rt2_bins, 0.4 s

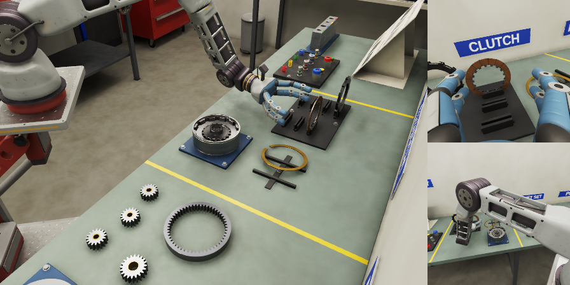R 956 -85 972, 64 -76 -11, -77 -62 -14, 118, tips 19 -67 147, 18 67 147, -18 67 147, -18 -67 147. Base. Camera 586 -927 1524, 11 78 -62, 99 -15 -1

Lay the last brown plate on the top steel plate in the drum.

0 159 117 112 100 135 151 18 128 128 128 128 128 128 128 128 128 128 128 128 128 128 128
